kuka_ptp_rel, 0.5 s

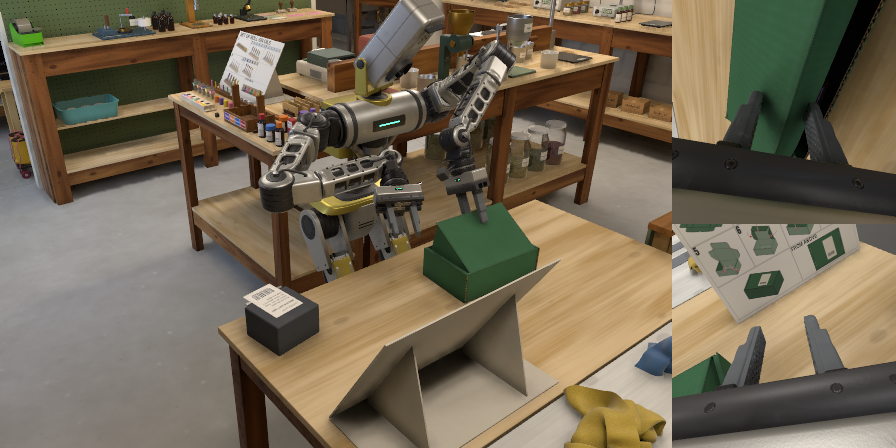R joints 75 52 -79 132 17 -106 91, 486 -248 177, 81 -40 -43, -44 -90 1, 40. L joints 129 2 -127 99 98 -52 -1, 482 -15 138, 47 -1 -88, -88 2 -47, 42. Torso joints 374. Base. Camera 1436 -1091 842, -74 50 -46, 57 82 -1

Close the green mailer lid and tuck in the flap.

R: PTP_REL {A1 7.21, A2 12.27, A3 16.74, A4 -5.24, A5 50.47, A6 4.97, A7 -26.60}
L: PTP_REL {A1 -2.39, A2 -0.53, A3 -0.98, A4 3.26, A5 -5.24, A6 1.41, A7 6.06}
L: GRIP(69.8)
